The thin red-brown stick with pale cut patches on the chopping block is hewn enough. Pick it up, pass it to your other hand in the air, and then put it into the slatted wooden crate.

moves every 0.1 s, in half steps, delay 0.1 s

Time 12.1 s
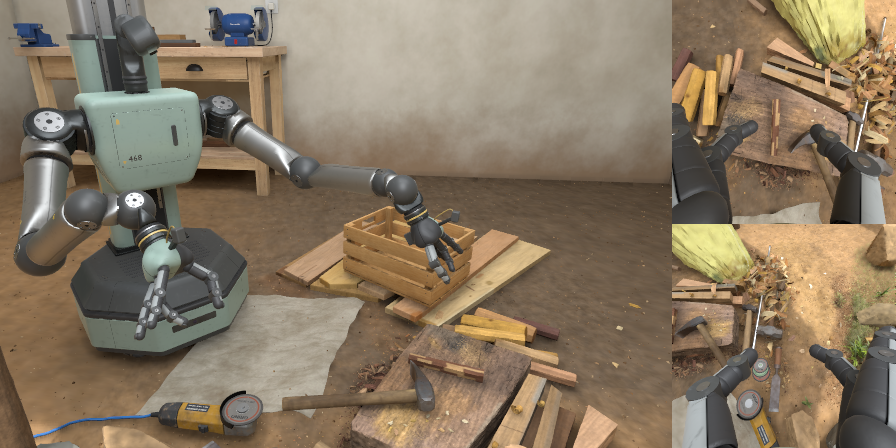C523 R438609421558565452442492419060t500460645i523600632m500537646r477603629e336605473 L571629496550582470461490408060t500540645i523397629m500462647r477397629e478587574

R498502501 L498500501
R498506501e500508500 L498506501e499506498
R498518501e500518500 L498518501e499518498
R500530500e500530500 L498530501e499530498
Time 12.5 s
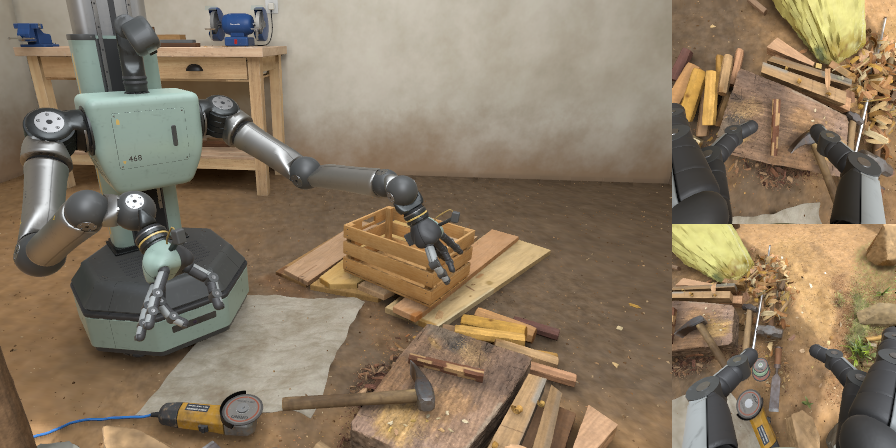C523 R438610421558565452442492419060t500460645i523603629m500537646r477603629e336606473 L571630496550582470461490408060t500540645i523397629m500462647r477397629e478588574

R500542500e498540501 L498540501e499536498
R498550501e494546501 L498550501e499540498
R498548501e494544501 L498548501e499542498
R498542501e497542499 L498540501e499540498
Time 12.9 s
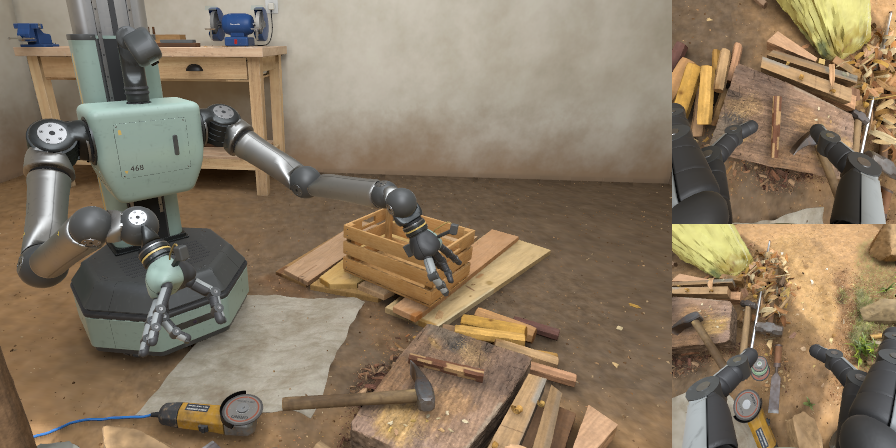C523 R438619422558566452442492419060t500460645i523603629m500537646r477603629e335614473 L571639496549582470461490408060t500540645i523397629m500462647r477397629e478596574

R498536501e500540500 L498536501e501538497
R498538501e500540500 L498538501e501538497
R500536500e502538499 L498536501e501536497
R500536500e502538499 L498534501e501536497
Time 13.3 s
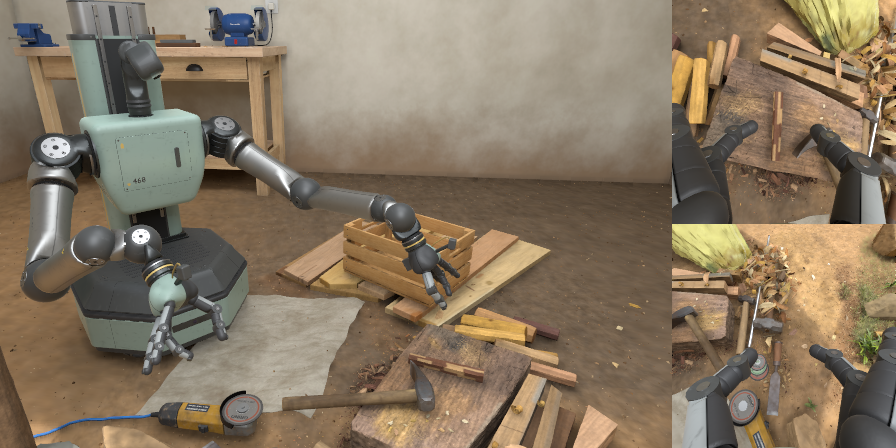C523 R438628422558565452442492419060t500460645i523603629m500537646r477603629e334623473 L571649496550582470461490408060t500540645i523397629m500462647r477397629e478605575

R498536501e502540499 L498536501e501538497
R498540501e500542500 L498540501e500540496
R500540500e500542500 L500540500e500540496
R500542500e500542500 L498540501e501540497
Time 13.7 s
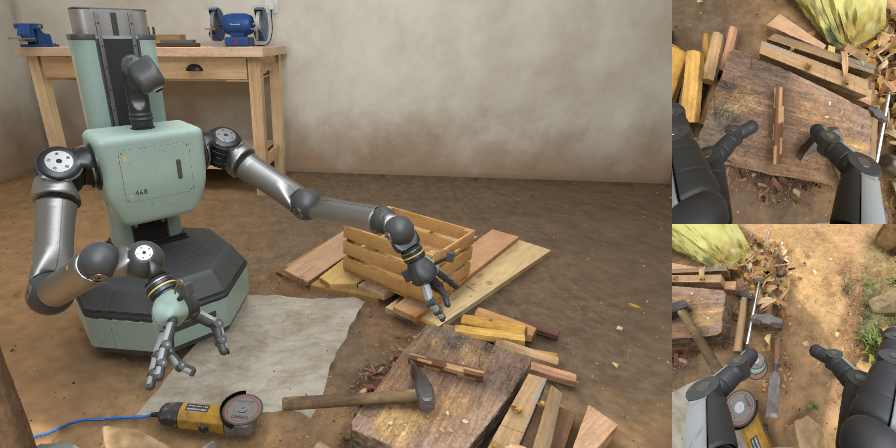C523 R438637422558565452442492419060t500460645i523603629m500537646r477603629e335632473 L571658496550582470461490408060t500540645i523397629m500462647r477397629e478614575

R498540501e500540500 L498538501e501540497
R498536501e500538500 L498534501e501538497
R498530501e504536500 L498530501e501536497
R500520500e508530498 L500520500e501530497
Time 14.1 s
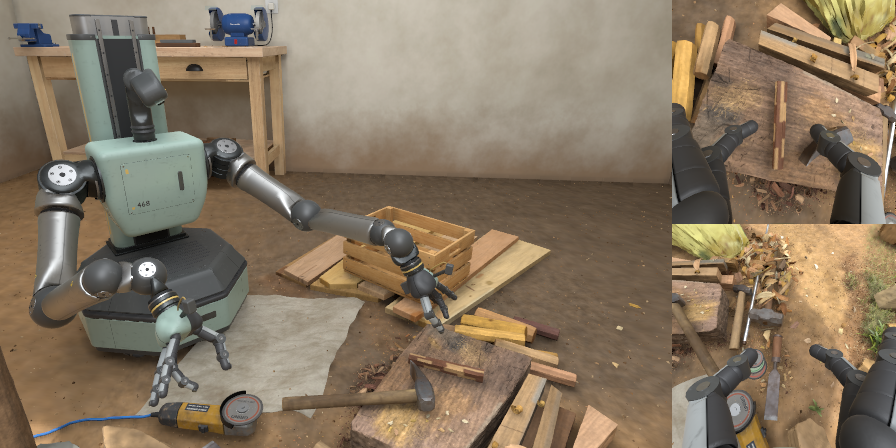C523 R438646422558565452442492419060t500460645i523603629m500537646r477603629e335641473 L571667496550582470461490408060t500540645i523397629m500462647r477397629e478623575

R500506500
hold
hold
hold
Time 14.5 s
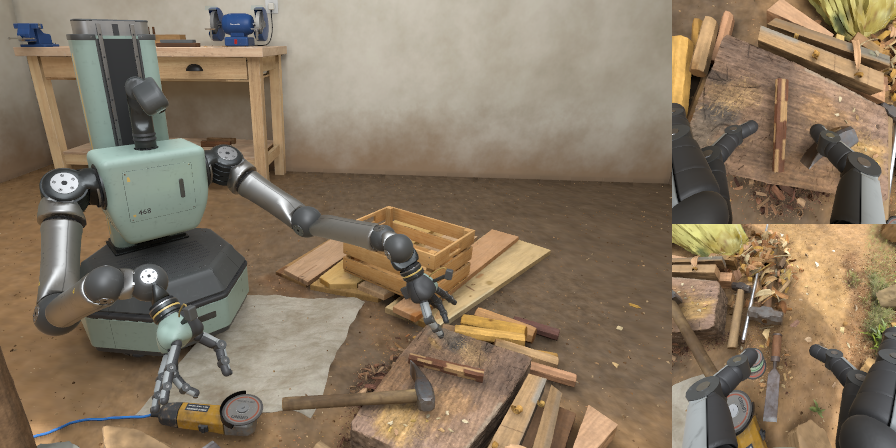C523 R438649421558565452442492419060t500460645i523603629m500537646r477603629e336645473 L571669496550582470461490408060t500540645i523397629m500462647r477397629e478627574

hold
L494520499501500494500t500498500m500502500
L492544498504498491500t500495500m500505500
L491568496506498487500t500492500m500509500
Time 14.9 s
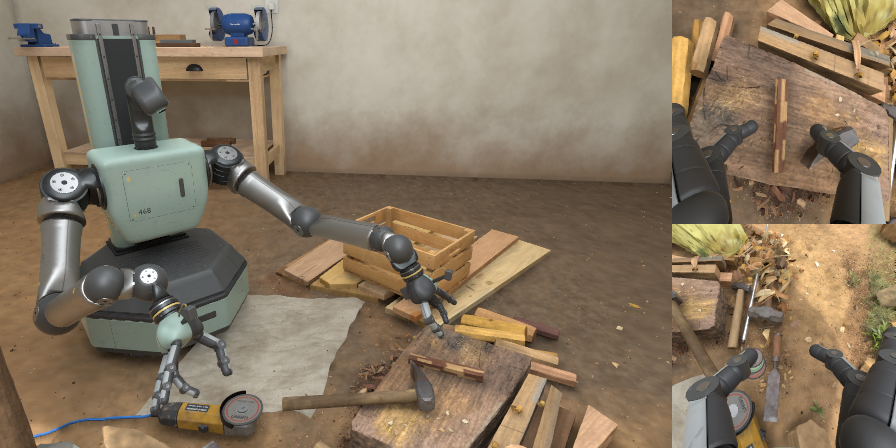C523 R438649422558565452442492419060t500460645i523603629m500537646r477603629e336645473 L571671496551581471461491408060t500540645i523397629m500462647r477397629e477628575

L490574495504498483500t500489500m500510500
L491576496503498486500t500493499i500502502m500510499r500502502
L494564499504498491500t500499500i500501500m500501500r500501500
L497552499t500498500m500501500
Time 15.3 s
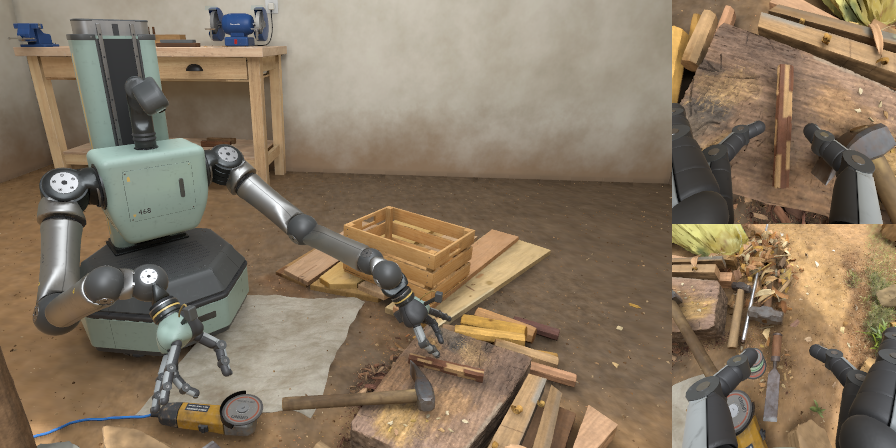C523 R438649422558566452442492419060t500460645i523603629m500537646r477603629e336645473 L569687495559577474462498408042t500531645i523397629m500472647r477397629e474635576

L498544501t500495499m500506499
L498532501t500487497i500501501m500519495r500501501
L497522499t500499500i500496497m500501500r500496497
L498510501t500501500m500495501
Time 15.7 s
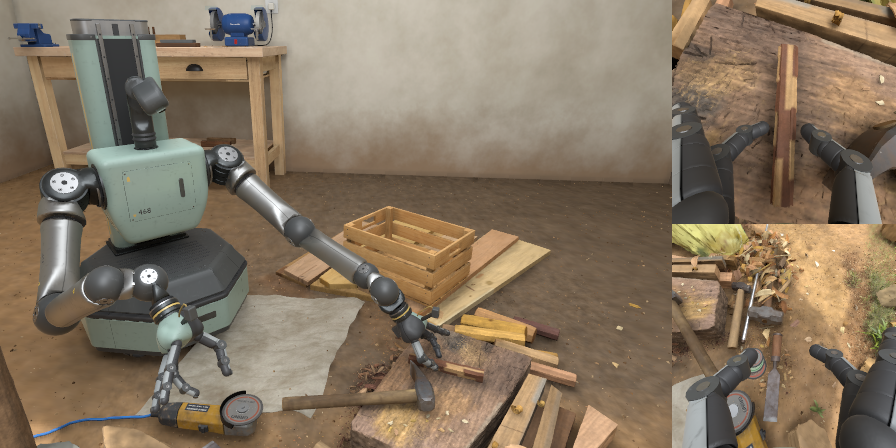C523 R438649422558565452442492419060t500460645i523603629m500537646r477603629e336645473 L569697495560576475462500407031t500527644i523402633m500478645r477402633e472635573

Lt500504501m500490502
Li500497497r500497497
Lm500498501
hold
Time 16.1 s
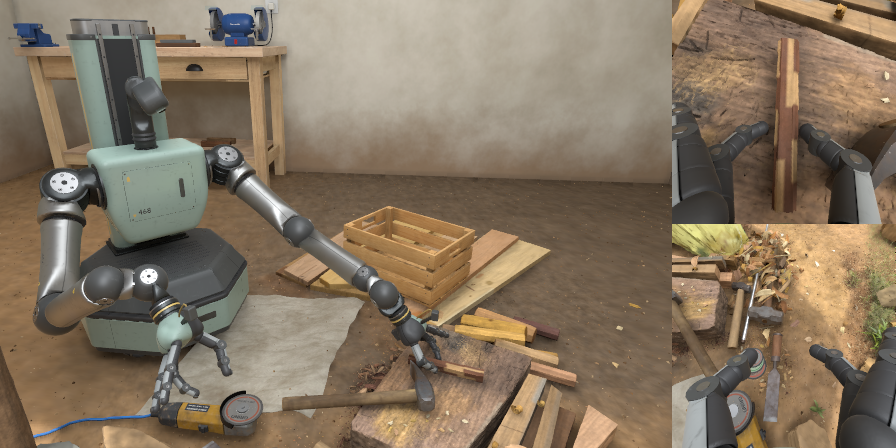C523 R438649422558565452442492419060t500460645i523603629m500537646r477603629e336645473 L569699495560576475462500407036t500527645i523399631m500473646r477399631e472635572

Li500497497r500497497
L498494501m500501500
hold
hold
hold
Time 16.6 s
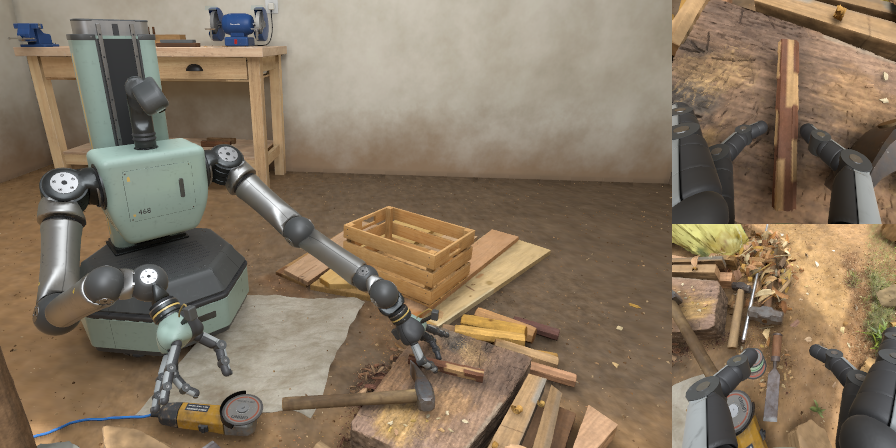C523 R438649422558565452442492419060t500460645i523603629m500537646r477603629e336645473 L569698495560576476462500407037t500528645i523400632m500473647r477400632e472635572

L498496497
L496496493t500499500i500497497m500502499r500497497
Lt500495500m500506499
Lt500492500m500509500
Lt500489500i500497497m500511500r500497497
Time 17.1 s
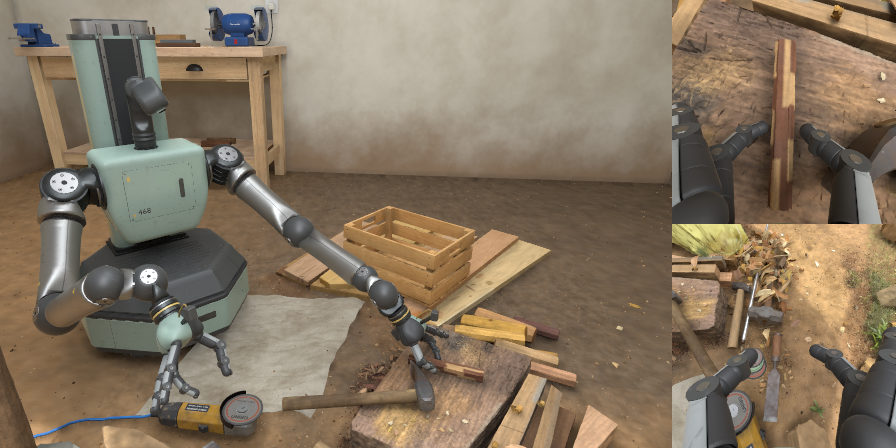C523 R438649422558565452442492419060t500460645i523603629m500537646r477603629e336645473 L568698494560576475462500407034t500527645i523400632m500475646r477400632e472635572

Lt500498499i500497498m500504499r500497498
Lt500492497i500499499m500514494r500499499
Lt500483492i500502502m500527486r500502502
Lt500478490i500506505m500533482r500506505
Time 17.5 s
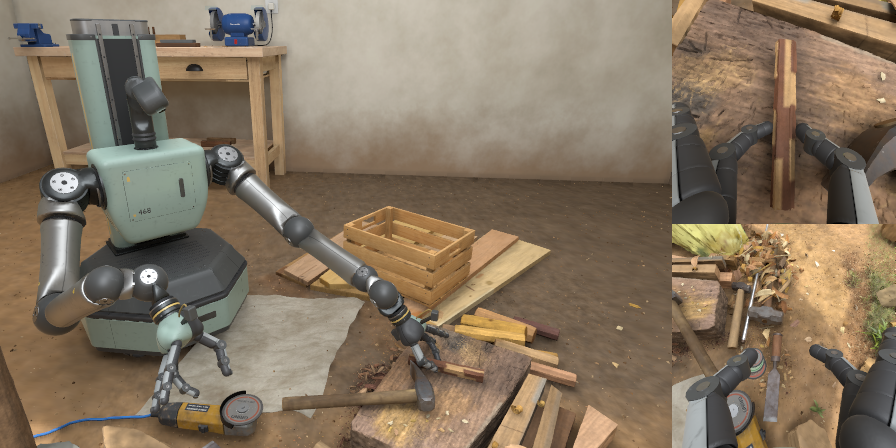C523 R438649422558565452442492419060t500460645i523603629m500537646r477603629e336645473 L568698494560576476462500407023t500522645i523399631m500481646r477399631e472635572

Li500506505m500531483r500506505
Lt500477490i500506505m500533483r500506505
Li500506505r500506505
hold
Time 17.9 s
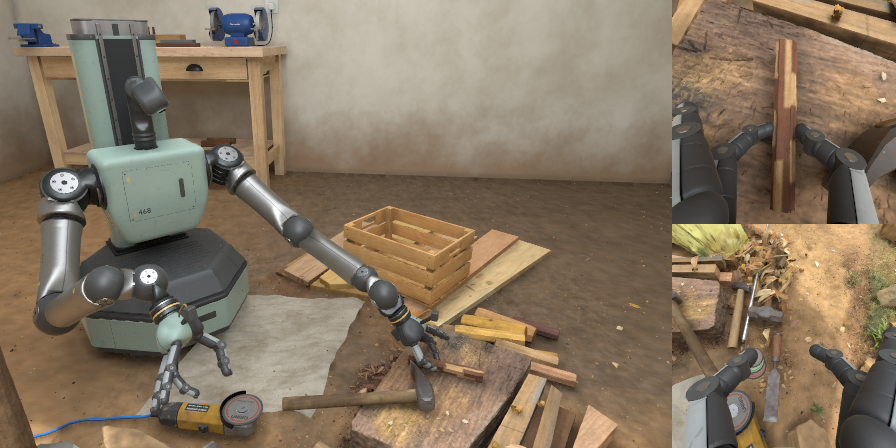C523 R438649422558565452442492419060t500460645i523603629m500537646r477603629e336645473 L568698494560576476462500407021t500520644i523405636m500482645r477405636e472635571

Li500504503r500504503
R498496501 Le504494500
R498488501e500490500 L500488500i500503502r500503502e504484500
R500472500e500474500 L501470502i500501501r500501501e502472499
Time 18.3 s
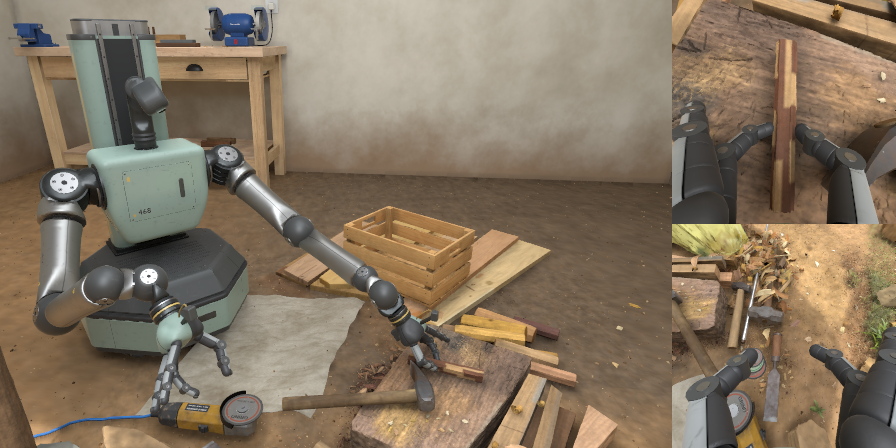C523 R438649422558565452442492419060t500460645i523603629m500537646r477603629e336645473 L568698494560576475462500407020t500520644i523410639m500482645r477410639e472635572

R500456500e503462501 L498454501e498464501
R498448501e507456500 L497446502e499462503
R498450501e504456500 L498450501e499460503
R498458501e500460500 L499458503e499458498
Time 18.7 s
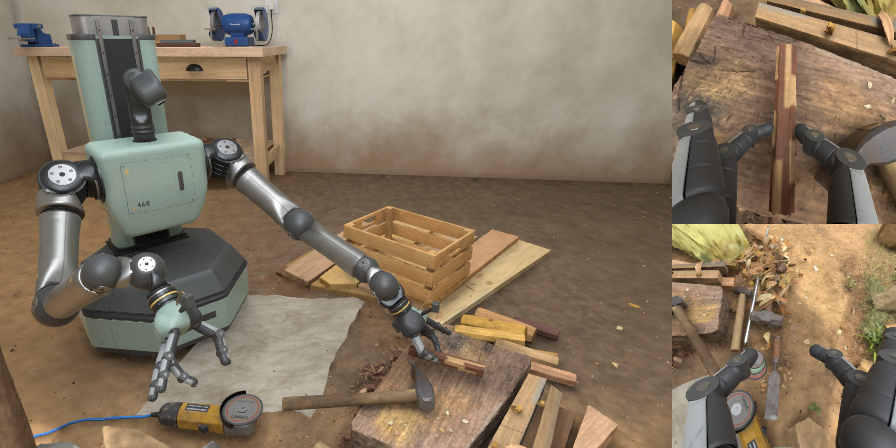C523 R438641421558565452441492419060t500460645i523603629m500537646r477603629e337638473 L568690494560576475462500407020t500520644i523412641m500482645r477412641e472628573

R500462500e498462501 L498460501e498458497
R500470500e494464501 L497468499e498456492
R498484501e491478501 L498482501499500498500e496468490
Re494494501 L498494501e498488492
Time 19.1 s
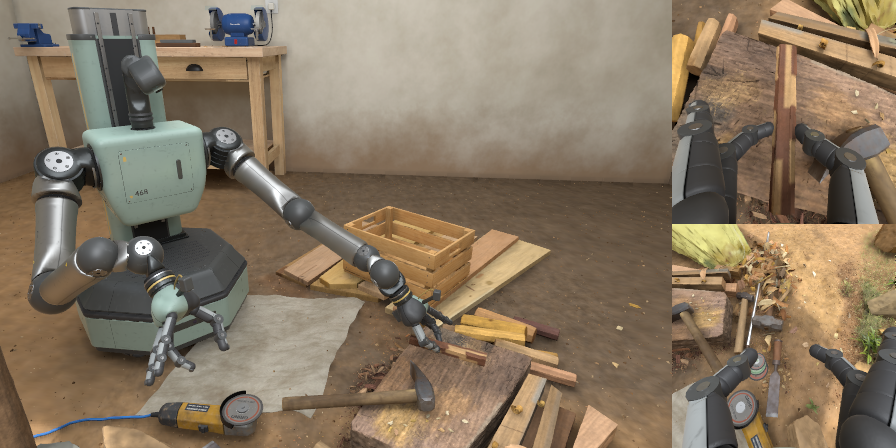C523 R438633421558565452442492419060t500460645i523603629m500537646r477603629e336629473 L568682494560576475462500407020t500520644i523412641m500482645r477412641e472619572

Le501502497
hold
hold
L494476501
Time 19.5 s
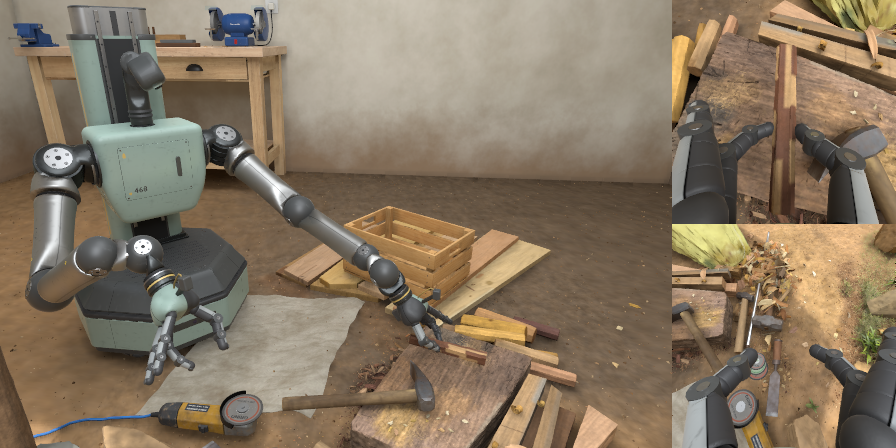C523 R438633421558566452442492419060t500460645i523603629m500537646r477603629e336629473 L568682494561575475462500407020t500520644i523412641m500482645r477412641e472618572

L482460502
L454460505502504499500
L425470508503508498500
L407484510503510498500
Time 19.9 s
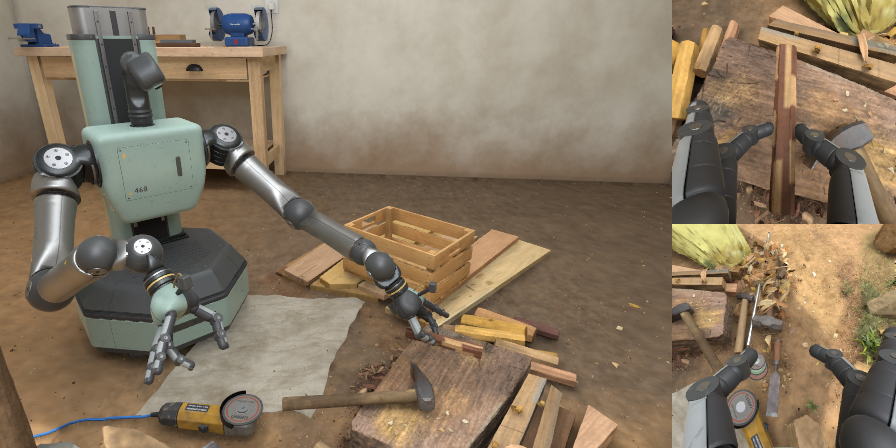C523 R438632421558565452442492419060t500460645i523603629m500537646r477603629e336629473 L564676494561575475461501408020t500520644i523412641m500482645r477412641e472624579

L398492509502510499500
L394500511502508499500
L393500509503508498500e474540549
L395502508503510498500e478532544
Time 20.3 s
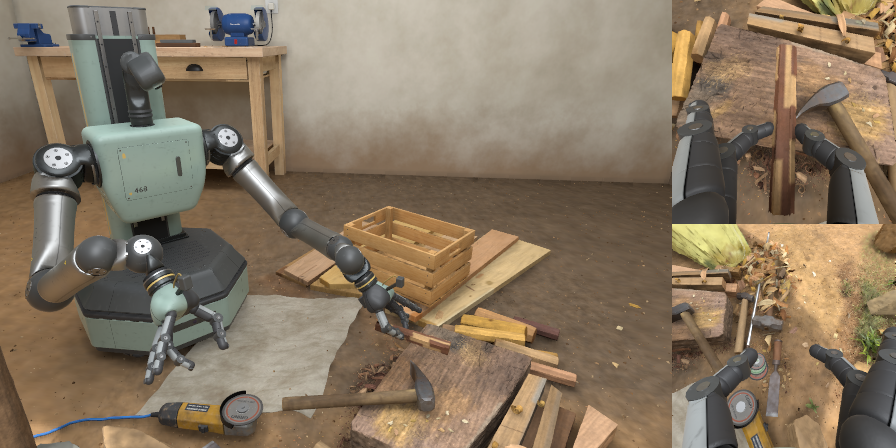C523 R438632421558565452442492419060t500460645i523603629m500537646r477603629e336629473 L542674497560575472455503411020t500520644i523412641m500482645r477412641e465637592

L396500510503510498500e478528541
L393502509503510498500e478524537
L395502508503510498500e483518534
L396508510503510498500e489512532
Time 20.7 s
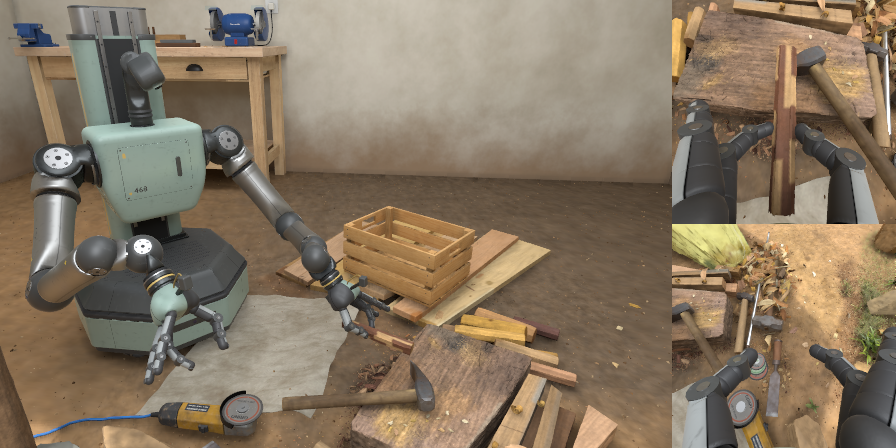C523 R438632421558565452442492419060t500460645i523603629m500537646r477603629e336628473 L519674499559575470449506414020t500520644i523412641m500482645r477412641e461643602

L399514511503510498500e496506528
L399528511503510501500
L406540508502508499500
L413554507503508498500
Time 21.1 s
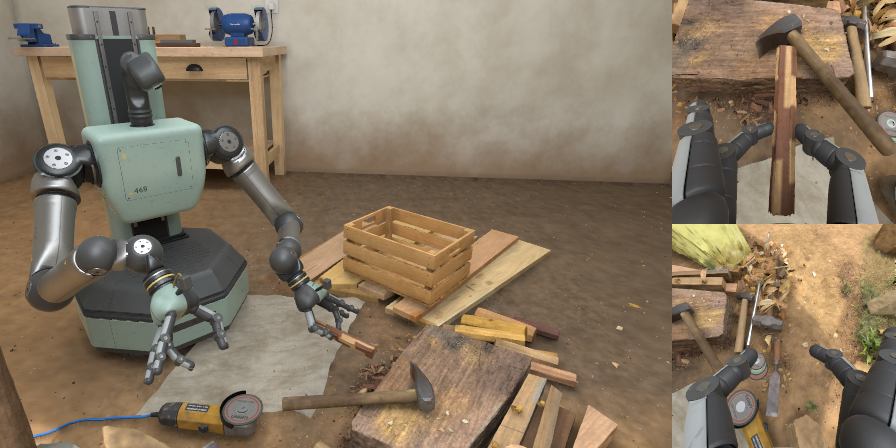C523 R438633421558565452442492419060t500460645i523603629m500537646r477603629e336629473 L497678501558575467443509419020t500520644i523412641m500482645r477412641e460645609

L420562507503508498500e513488502
L423568508502506499500e505496492
L428570509502506499500e505494485
L440568506502506499500e500500481
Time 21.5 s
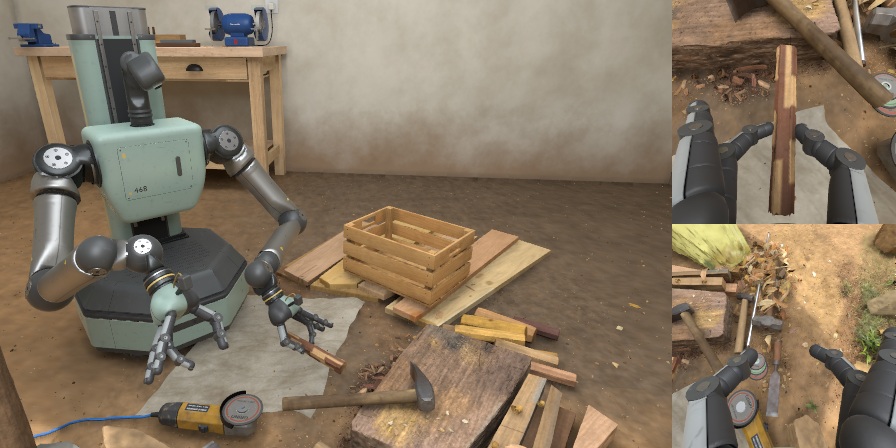C523 R438632421558565452442492419060t500460645i523603629m500537646r477603629e336628473 L478691502557575466438511422020t500520644i523412641m500482645r477412641e463642610

L451566504
L464564503500504500500
L475558501
L485552502
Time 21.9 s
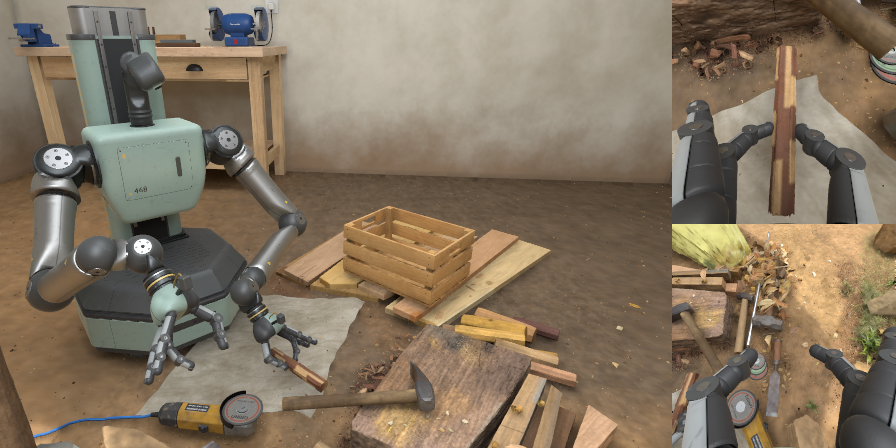C523 R438633421558565452442492419060t500460645i523603629m500537646r477603629e336629473 L468706503556575464436512424020t500520644i523412641m500482645r477412641e463642605

L491542501
L497530499e476516499
L498522501e478516502
L498512501
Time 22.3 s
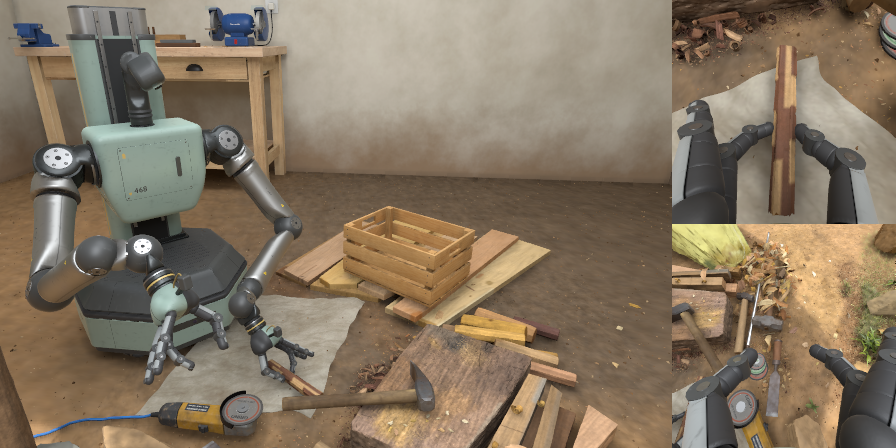C523 R438632421558565452442492419060t500460645i523603629m500537646r477603629e336628473 L466716503556575464436512425020t500520644i523412641m500482645r477412641e459645604

hold
hold
hold
Lt500483493m500526489
Lt500494498i500499500m500509497r500499500
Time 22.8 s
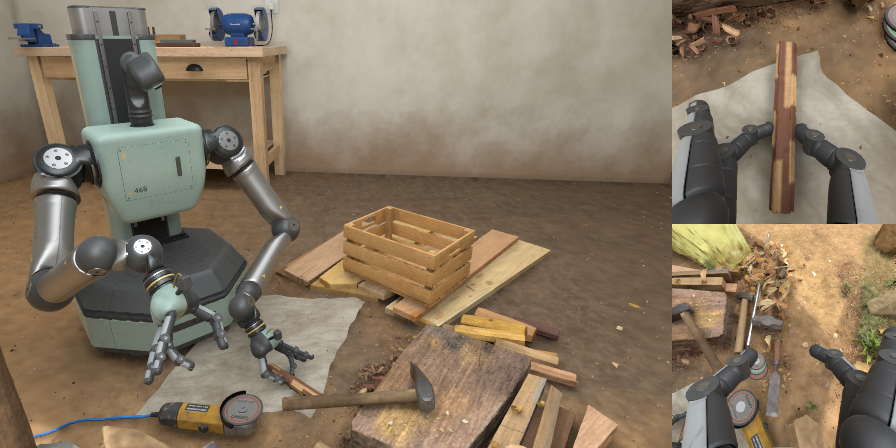C523 R438633421558565452442492419060t500460645i523603629m500537646r477603629e336629473 L465718503556575464435512425020t500520644i523412641m500482645r477412641e457646604

Lt500501500m500500501
Lm500500499
Lt500501500m500500499
Lt500501500i500501501m500500499r500501501
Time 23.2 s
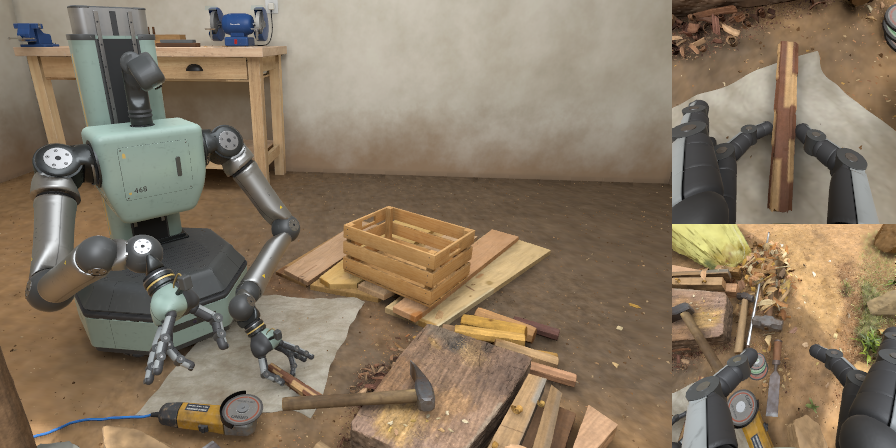C523 R438632421558565452442492419060t500460645i523603629m500537646r477603629e336629473 L465718503556575464435512425024t500522644i523412641m500480646r477412641e457646604

Lt500503500i500502502m500498500r500502502
Lt500508500i500496497m500492500r500496497
Lt500510501i500491494m500490501r500491494
Lt500507501i500491494m500492501r500491494
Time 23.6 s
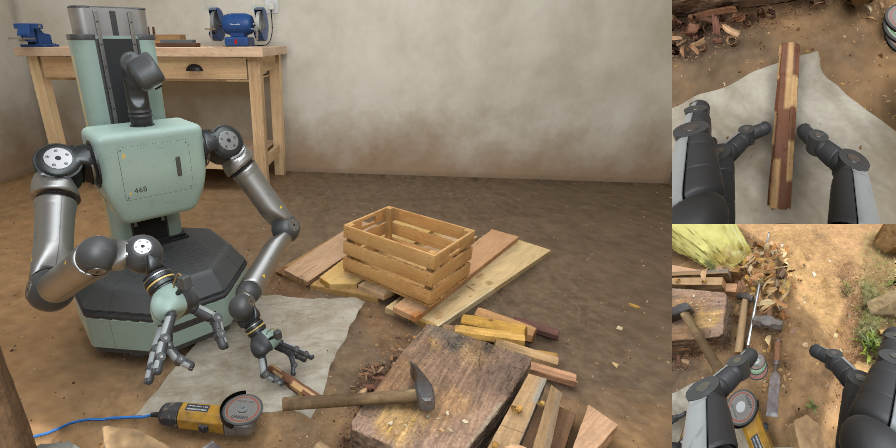C523 R438632421558565452442492419060t500460645i523603629m500537646r477603629e336629473 L465718503556575464435512425032t500526644i523412640m500476646r477412640e457646604

Li500490492r500490492
Lt500502500i500492494r500492494
L500496500t500502500i500496497m500499500r500496497
L500478500t500505500i500496497m500495500r500496497
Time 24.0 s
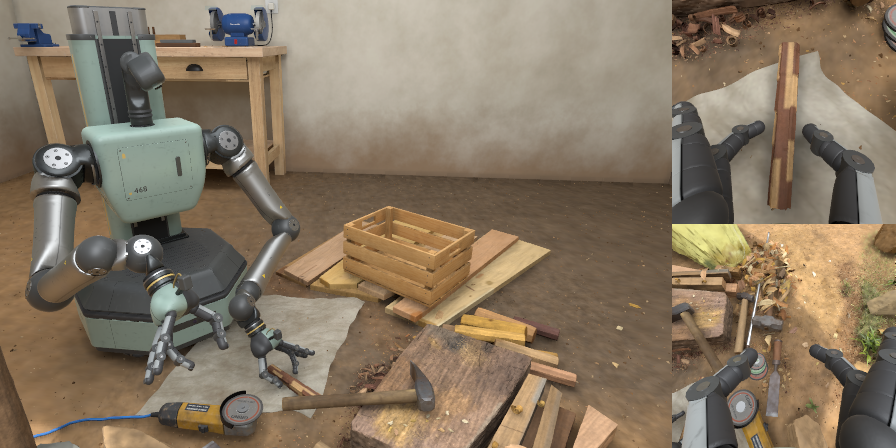C523 R438633421558565452442492419060t500460645i523603629m500537646r477603629e336629473 L465718503556575464435512425043t500531645i523401633m500470647r477401633e457646604

L501454502t500508500i500497497m500492500r500497497
L506428501
L514410503500502500500
L535406507501504497500
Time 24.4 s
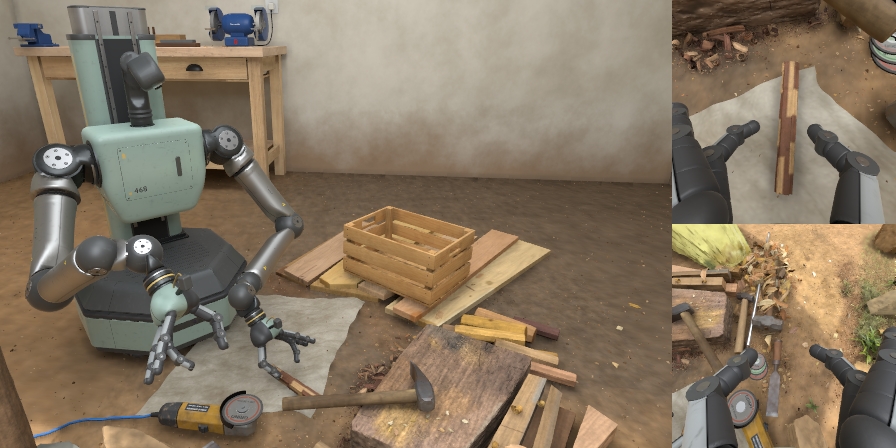C523 R438633421558565452442492419060t500460645i523603629m500537646r477603629e336629473 L466706503556575464435512425056t500538645i523398630m500463647r477398630e460644605

R500500504t500502500m500498500 L554410511498504497500
R505510520501502502500t500505500m500496500e509514515 L569420514498506497500e498502558
R510522539504502502500e522532536 L580430516498508497500e480514559
R516538561505502504500t500503500m500496500r500499501e529550559 L588434517497508495500e463524551
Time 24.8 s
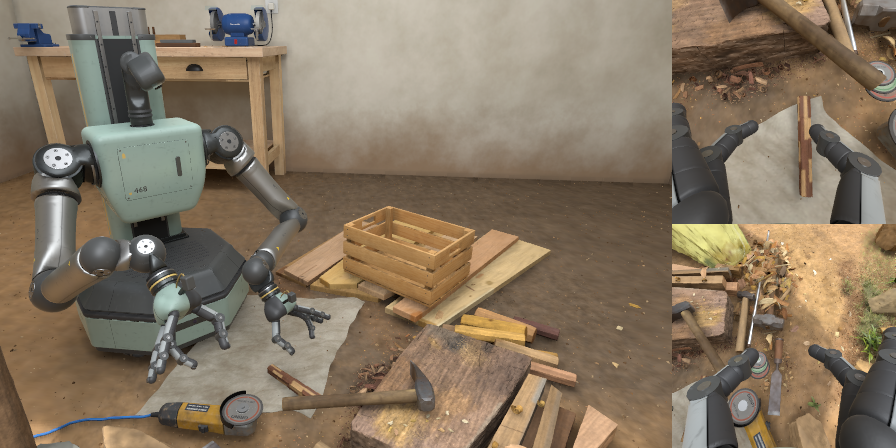C523 R439634424557566452441493420056t500462645i523603629m500535646r477603629e336630475 L479688506556573461432513428059t500539645i523398629m500462647r477398629e463642615

R518550576505502504500t500510498i500496503m500484497r500496504e527560575 L588434517495508496500e449532536
R520552582506504506500t500501500i500499500m500499500r500499500e518556576 L590432517495508496500e444536516
R519552580508504505500t500501500i500501500e505546565 L591430519496506493500e443536491
R520554582508504505500e493536549 L591430519496506493500e445532468
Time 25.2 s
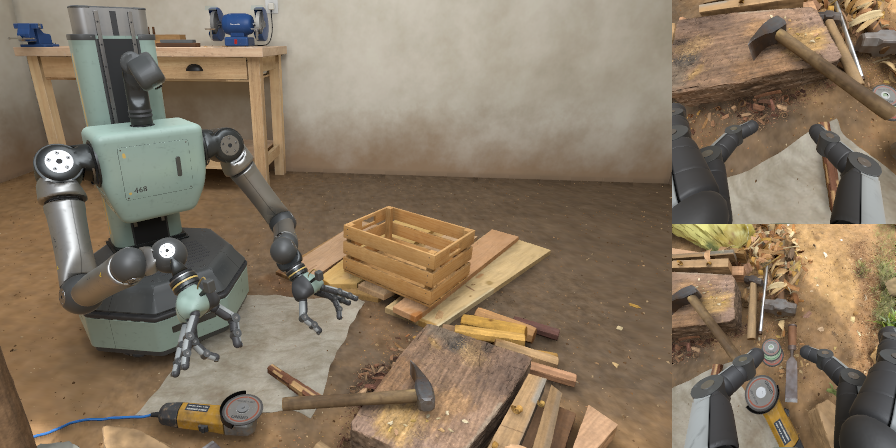C523 R443645441554570454440494420042t500467644i523600631m500527646r477601631e342642490 L498674510555571455428513432059t500539645i523398629m500462647r477398629e452649623

R520554582507504503500e484524528 L591432519497506495500e456526447
R520552582507502503500r500502498e483514515 L591432522497506495500e471516429
R520554582506502506500e487510510 L588432521497508495500
R521552581508502505500t500499500r500502498e494506509 L578440516497506495500
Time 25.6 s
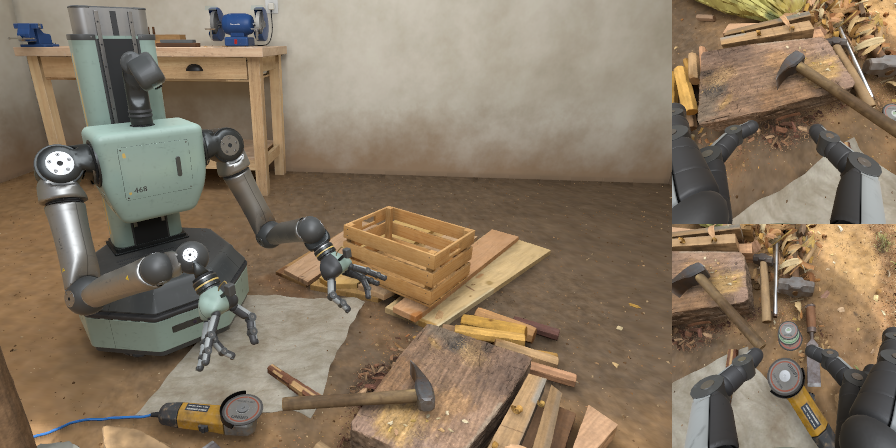C523 R447657459551575457438497422049t500466645i523603629m500533646r477598633e340647497 L518660514554568451425514436059t500539645i523398629m500462647r477398629e442655611

R522554582508502505500e498506508 L567450513498504497500
R521554581507504503500r500502498e503504505 L550460512501504497500
R521554581507504503500e507504507 L531472509501502497500
R526554578507502503500 L515484505499500498500
